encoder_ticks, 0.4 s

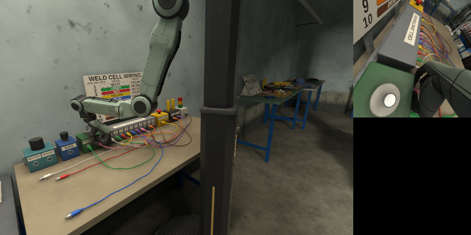R joints -9 15 82 -13 -111 138, 540 24 31, 21 22 -95, -64 -71 -30, 0, tips 16 44 127, 27 68 130, 8 54 76, -14 51 68. Torso joints 774. Base. Camera -198 664 458, 36 -88 -30, -93 -37 -3
1949,2217,2976,1899,782,3616,0,16,44,127,27,68,130,8,54,76,-14,51,68,774,0,0,2048

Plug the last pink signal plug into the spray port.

1942,2209,2993,1899,777,3617,0,22,57,121,28,52,121,8,54,76,-14,51,67,774,0,0,2048
